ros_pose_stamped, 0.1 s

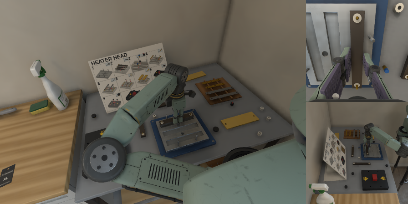R 587 42 906, 0 0 -100, 100 -1 0, 24. Base. Camera 160 205 1459, 71 -10 -69, -25 -96 -11
pose: {position: {x: 0.5866, y: 0.0419, z: 0.9059}, orientation: {x: 0.709, y: 0.705, z: -0.001, w: 0.002}}
gripper: {position: 0.0236}
base: {forward: 0.0000, left: 0.0000, turn_left: 0.000}

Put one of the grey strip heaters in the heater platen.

pose: {position: {x: 0.5866, y: 0.0419, z: 0.9049}, orientation: {x: 0.709, y: 0.705, z: -0.001, w: 0.002}}
gripper: {position: 0.0159}
base: {forward: -0.0002, left: 0.0000, turn_left: 0.000}
